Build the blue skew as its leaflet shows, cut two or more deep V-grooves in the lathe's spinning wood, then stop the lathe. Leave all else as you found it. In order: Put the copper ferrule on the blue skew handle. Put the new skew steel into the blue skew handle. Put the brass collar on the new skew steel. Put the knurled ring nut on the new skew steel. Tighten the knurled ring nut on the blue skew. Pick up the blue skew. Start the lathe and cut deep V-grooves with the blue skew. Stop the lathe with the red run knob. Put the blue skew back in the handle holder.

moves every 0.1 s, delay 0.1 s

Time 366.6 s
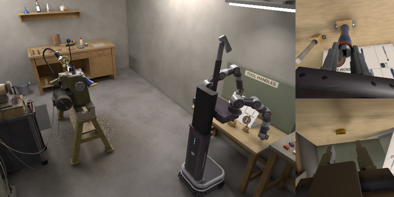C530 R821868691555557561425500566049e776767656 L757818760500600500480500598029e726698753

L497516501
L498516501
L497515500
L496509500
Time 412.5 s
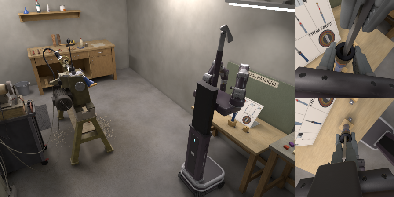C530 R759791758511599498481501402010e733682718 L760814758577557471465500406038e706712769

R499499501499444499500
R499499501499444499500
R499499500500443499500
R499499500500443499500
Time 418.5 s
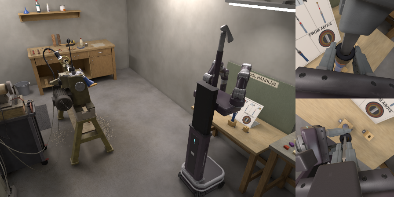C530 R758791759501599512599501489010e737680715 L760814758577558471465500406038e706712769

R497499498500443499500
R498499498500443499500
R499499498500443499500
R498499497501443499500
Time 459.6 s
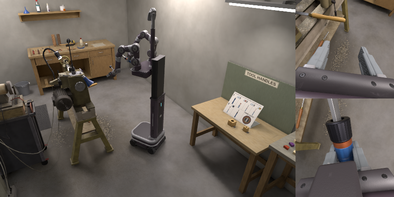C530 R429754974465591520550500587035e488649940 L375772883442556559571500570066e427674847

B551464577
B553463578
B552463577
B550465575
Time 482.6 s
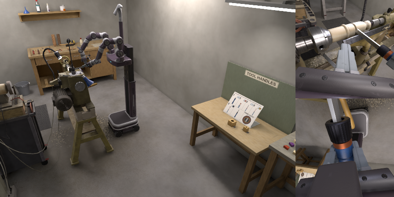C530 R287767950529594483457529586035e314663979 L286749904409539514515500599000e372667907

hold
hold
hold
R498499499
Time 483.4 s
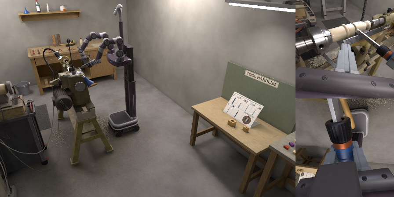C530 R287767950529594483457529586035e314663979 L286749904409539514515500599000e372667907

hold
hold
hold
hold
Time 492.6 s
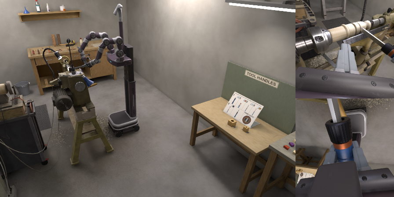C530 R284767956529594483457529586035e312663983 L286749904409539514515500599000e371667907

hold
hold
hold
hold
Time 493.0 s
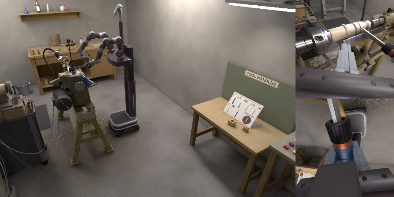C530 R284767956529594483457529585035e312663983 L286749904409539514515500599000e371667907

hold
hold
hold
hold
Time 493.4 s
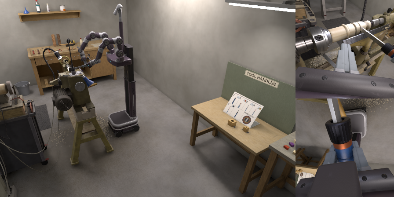C530 R284767956529594483457529586035e312663983 L286749904409539514515500599000e371667907

hold
hold
R498498498
hold
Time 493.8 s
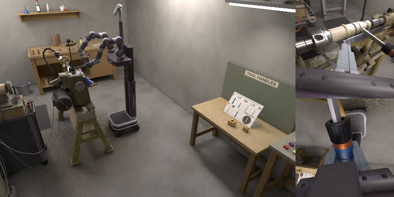C530 R284767956529594483457529586035e312663983 L286749904409539514515500599000e371667907

hold
R498499499
hold
hold
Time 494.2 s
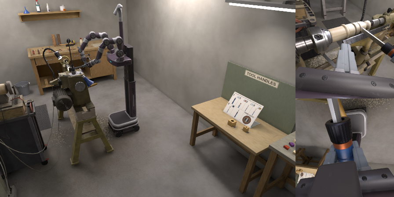C530 R284767956529594483457529586035e312663982 L286749904409539514515500599000e371667907

hold
hold
hold
hold
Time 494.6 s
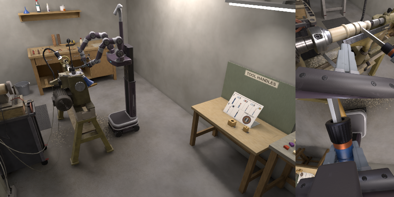C530 R284767956529594483457529586036e312663982 L286749904409539514515500599000e371667907

R498499498
hold
hold
hold
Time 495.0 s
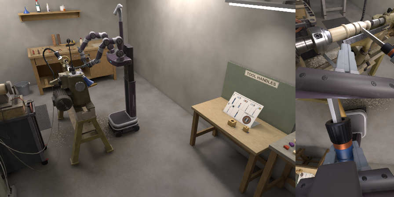C530 R284767956529594483457529586035e311663982 L286749904409539514515500599000e371667907

hold
hold
hold
hold
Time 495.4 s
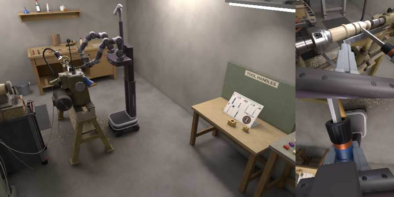C530 R283767956529594483457529586035e311663982 L286749904409539514515500599000e371667907

hold
hold
hold
hold
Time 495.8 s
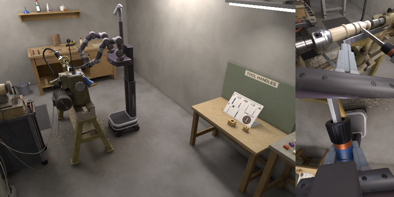C530 R283767956529594483457529586035e311663982 L286749904409539514515500599000e371667907

R498498499
hold
hold
hold
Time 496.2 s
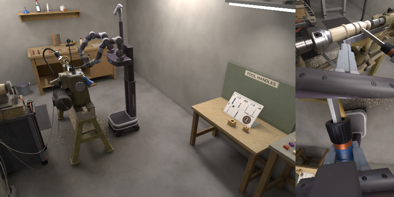C530 R283767956529594483457529586035e311663982 L286749904409539514515500599000e371667907

R498499499
hold
hold
hold
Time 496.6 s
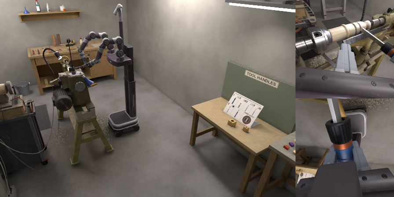C530 R283767956529594483457529586035e311663982 L286749904409539514515500599000e371667907

hold
hold
hold
hold
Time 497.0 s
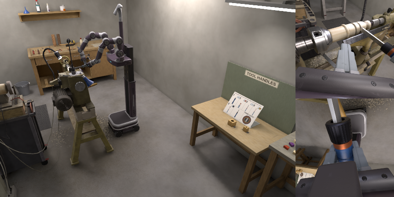C530 R283767956529594483457529586035e311663982 L286749904409539514515500599000e371667907

hold
R498499498
hold
hold
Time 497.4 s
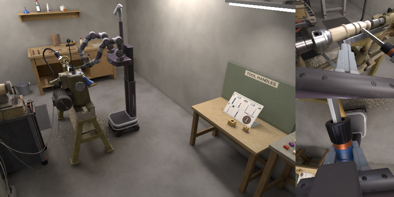C530 R283767956529594483457529586035e311663982 L286749904409539514515500599000e371667907

hold
hold
hold
hold
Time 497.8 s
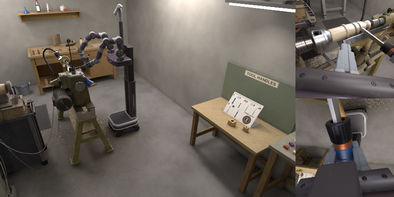C530 R283767956529594483457529586035e311663982 L286749904409539514515500599000e371667907

hold
hold
hold
hold
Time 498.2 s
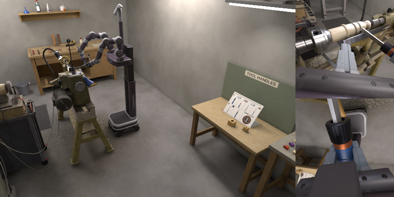C530 R283767956529594483457529586035e311663982 L286749904409539514515500599000e371667907

hold
hold
hold
R498498499
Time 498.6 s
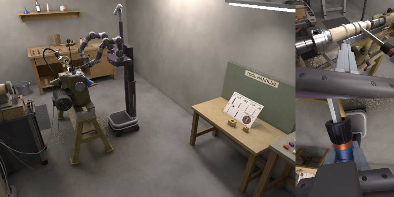C530 R283767956529594483457529586035e311663982 L286749904409539514515500599000e371667907

hold
hold
Re496498498
hold
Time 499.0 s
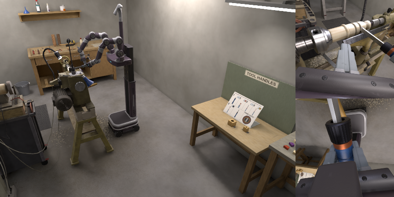C530 R283767956529594483457529586035e311664982 L286749904409539514515500599000e371667907

R498499498
hold
hold
hold
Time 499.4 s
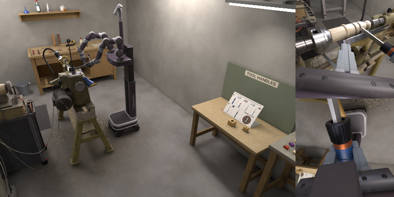C530 R283767955529594483457529586035e311663982 L286749904409539514515500599000e371667907

hold
hold
hold
hold
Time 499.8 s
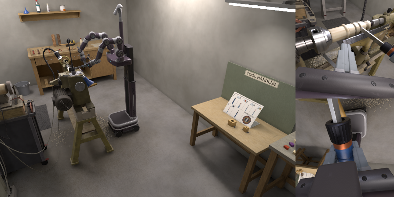C530 R283767955529594483457529586035e311663982 L286749904409539514515500599000e371667907

hold
hold
hold
hold
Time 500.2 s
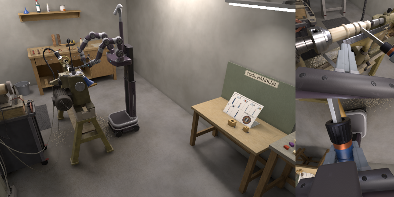C530 R283767955529594483457529586035e311663982 L286749904409539514515500599000e371667907

hold
hold
hold
R500498500
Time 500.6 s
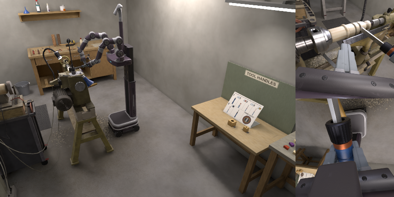C530 R283767955529594483457529586035e311663982 L286749904409539514515500599000e371667907

R501498500
R504497502
R508497504 L502500499
R510496505 L508502495
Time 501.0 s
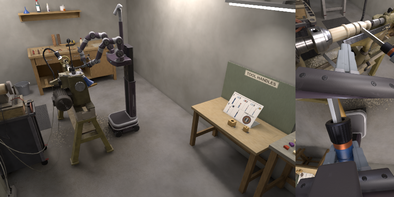C530 R283767956529594483457529586035e311663982 L285749904409539514515500599000e371667907

R510495505 L515505489500498500500
R509493504 L524510479500496500500
R507490503 L532516471500495500500
R506486503 L536521466500494500500e512513482
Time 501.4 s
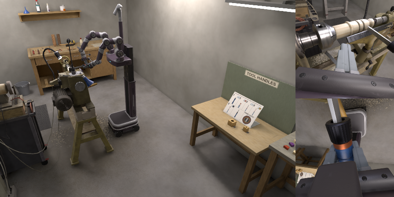C530 R286766958529594483457529586035e313660983 L291752899409540511512500599000e373668905

R505483502e506488503 L537523463500493499500e520519485
R509480504 L536526462500492497500e517519485
R510478506500500501500 L533528461500491495500e509516481
R508482506500500504500 L531532461500490494500
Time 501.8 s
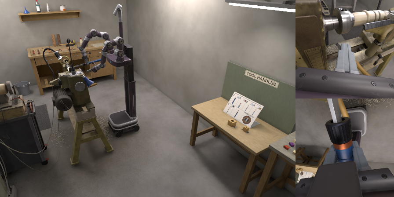C530 R289760959528594483457529586035e317655985 L306762884409541503503500600000e379674898

R504486503500501507500 L530533461500489493500e501516476
R498491500499501511500 L530534461500488493500e498516471
R492495497499501514500e510494501 L529534460501488493500e499516469
R489497496500501514500e511492500 L523531461501490493500e501518473
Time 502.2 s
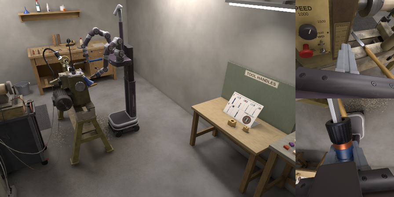C530 R290755960518597482455524586035e325649987 L319776868413549490488499599000e380681887

R489497496500501515500 L515527462500492494500
R490497496499501515500 L504521466
R490496497499501515500 L496513471499497498500
R489496497499501515500 L491508479
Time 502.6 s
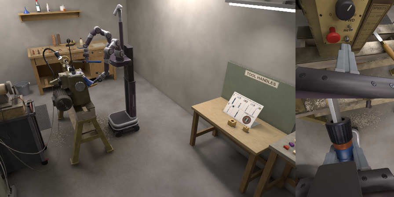C530 R285755958497598481452515587035e330647988 L325788852419555482478499598000e381689877

R490497498499501514500 L489504486
R490497498499502514500 L490501491
R491497498500502514500 L491500494
R493497497500501511500 L492500495
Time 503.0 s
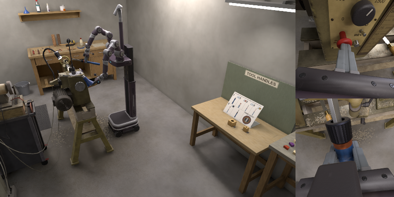C530 R280754957475595481452505588035e334646987 L321790846419556481477500597000e379692874

R495497496499500507500 L495499496
L496499497
L497499498
L501499500
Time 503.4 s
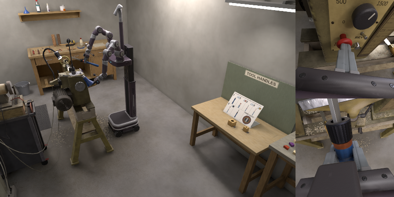C530 R278754956464591480452500588035e334645986 L319790845420556481477500597000e378693874

L507498503
L516496509
R502497501500500501500 L523492516
R503497502 L520480521
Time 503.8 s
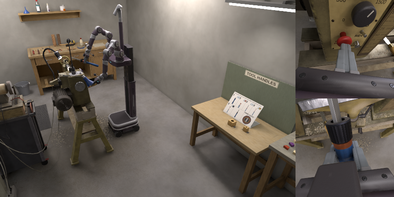C530 R277754955465591481452500588035e334645986 L322790846420556480476500597000e380691875

L514469524
L506462525500501500500
Re501500500 L501460524e504462520
L499467519
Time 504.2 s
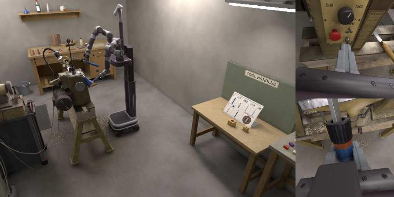C530 R278754955464591481452500588035e335645986 L328779855420556480476501597000e384679881

L500477514
L501488507
L501495502
hold
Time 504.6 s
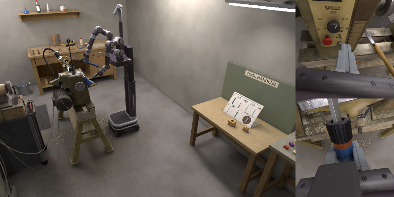C530 R277754955464591481452500588035e335645986 L328769861420556480477500597000e385670887

hold
hold
hold
hold
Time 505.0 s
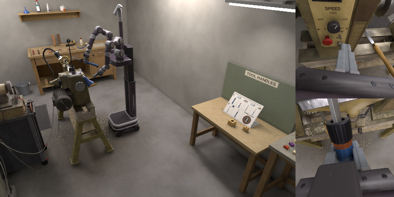C530 R277754955464591481452500588035e335645986 L328769861420556481477500597000e385670887

hold
L501499501
R501498501
hold
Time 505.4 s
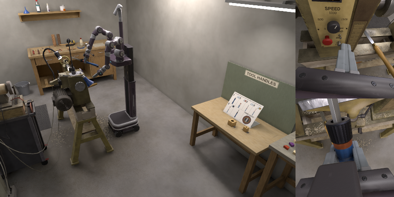C530 R277754955464591481452500588035e335645986 L328769861420556481477500597000e385670887

hold
hold
hold
hold
B495504494
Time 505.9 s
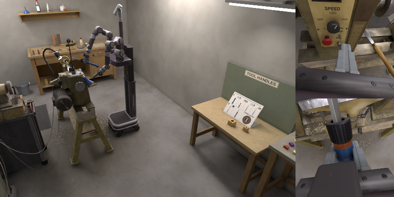C530 R277754955464591481452500588035e335645986 L328769861420556481477500597000e385670887

B487512483
B478521470
B470529459
B464536450
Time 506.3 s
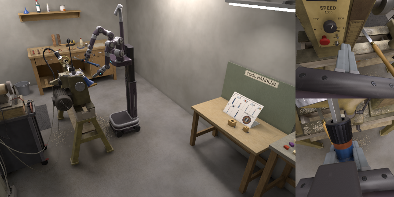C530 R282754960464591482457500590035e342645988 L328769864419557484482501598000e388669886

B459541443
B455545438
B454546436
B455546436
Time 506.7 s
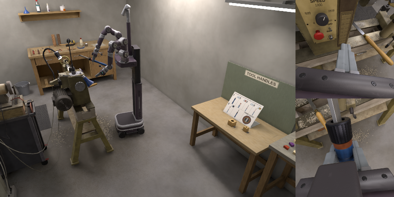C530 R307754971461591488472500596035e369645989 L336768868417556498498500600000e398669881

B457544438
B460540444
B465534452
B472527462
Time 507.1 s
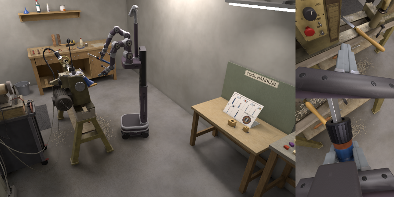C530 R334753979459591496490500599035e398645986 L344769873418556513516500599000e407670874

B480519473
B490510486
B496504493
R496500504 B494505489
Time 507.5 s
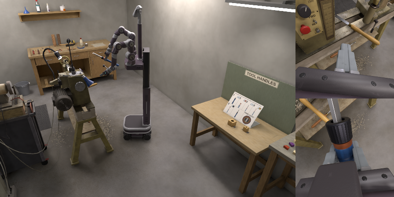C530 R348753980459591500498500600035e412645982 L349768873420556520524500597000e411670871

B487510477
B480517464
B474523453
B468528444
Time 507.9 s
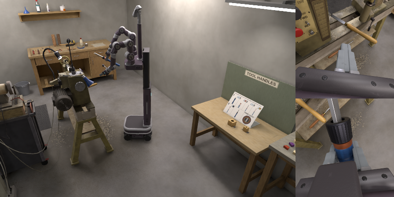C530 R353754985460592502505500600035e420645981 L348769879422557525531501595000e412669870

B464533435
B461536429
B459539424
B458539421
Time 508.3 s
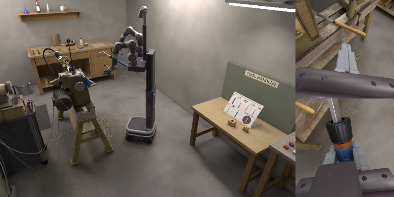C530 R380753989460591509523500597035e443645974 L355768885427556539548500588000e415669866

B459539421
B459539424
B460538427
B464534433
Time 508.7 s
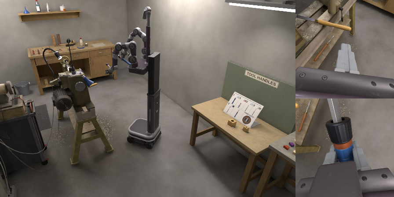C530 R412754989463591518545500589035e469645959 L363769894438556555567500575000e417670861

B469529441
B473524450
B478519461
B485513473
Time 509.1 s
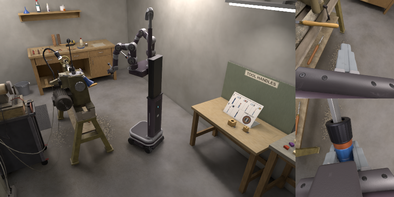C530 R435753982467591525560500580035e487645944 L371768897449556565579500561000e418670857

B492507485
B496502493
B493500490
B485500479
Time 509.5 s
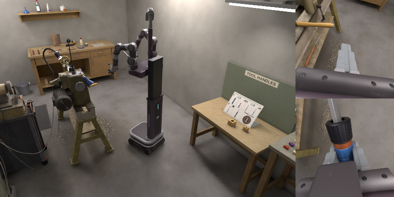C530 R443753980469591527565500576035e492645939 L373769899453556568582500557000e418670856

B477500466
B469501455
B462502446
B457503438
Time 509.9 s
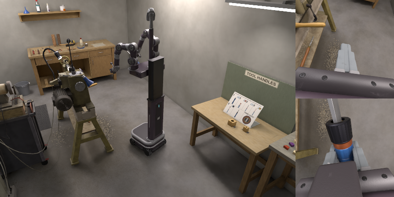C530 R459754980472591529571500570035e506645933 L382769906459556572587500549000e424669857

B452503430
B449504425
B447504423
B445504420
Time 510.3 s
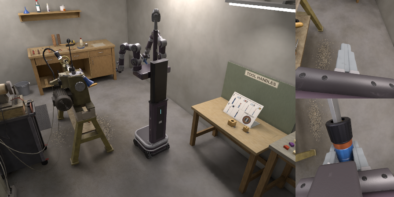C530 R495754971478591534584500554035e531645916 L405769913474556579595500531000e436669858

B445504419
B446504422
B449504427
B453504431
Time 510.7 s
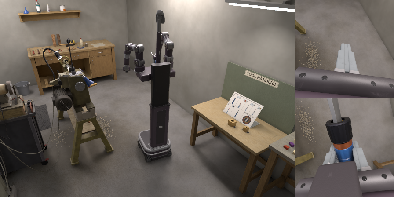C530 R534753952486591539594500533035e556645890 L434768916493556582600501508000e450669856

B459503439
B463502446
B470501456
B478501468
